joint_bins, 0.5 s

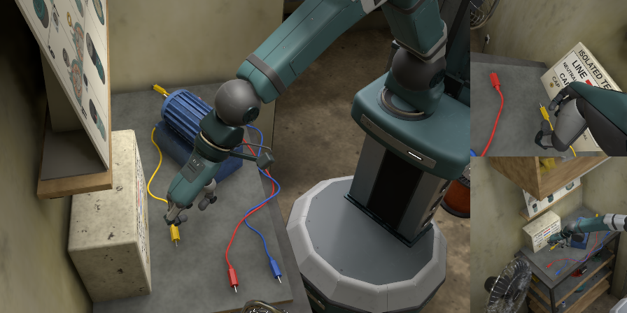R joints 6 25 95 24 -5, 673 -49 61, -2 -5 -100, 100 -4 -1, 14, tips 17 26 106, 17 67 108, 6 43 74. Torso joints 480. Base. Camera 948 383 781, -44 -50 -74, -75 66 0

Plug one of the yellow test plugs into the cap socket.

131 135 119 130 126 38 128 128 128 128 128 128 128 128 128 128 128 128 128
